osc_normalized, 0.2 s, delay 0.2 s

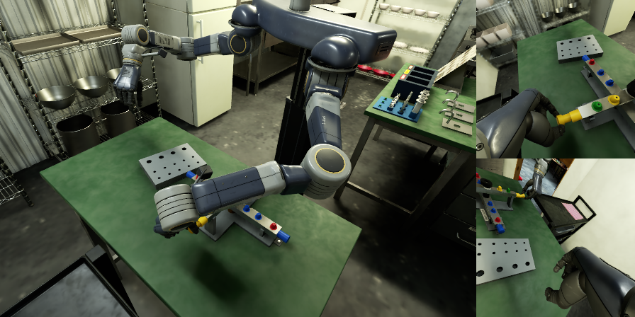R 517 -217 1057, 0 0 -100, 64 77 0, 21, tips 15 22 124, 15 72 125, 6 44 74, -10 40 66, -21 39 60. L 529 269 949, -40 8 -91, -39 88 25, 7, tips 16 -31 124, 15 -62 125, 7 -45 63, -11 -43 56, -22 -42 51. Base. Camera 659 656 1527, -43 -63 -64, -85 52 6

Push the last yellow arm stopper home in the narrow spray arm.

[0.000, 0.000, 0.000, 0.000, 0.000, 0.000, 0.57, 0.000, 0.000, 0.000, 0.000, 0.000, 0.000, 0.000, 0.000, 0.000, 0.000, 0.000, 0.000, 0.000, 0.000, 0.000, -0.020, -0.004, -0.033, -0.060, 0.169, 0.000, 1.00, 0.000, 0.000, 0.000, 0.000, 0.000, 0.000, 0.000, 0.000, 0.000, 0.000, 0.000, 0.000, 0.000, 0.000, 0.000, 0.000, 0.000, 0.000]
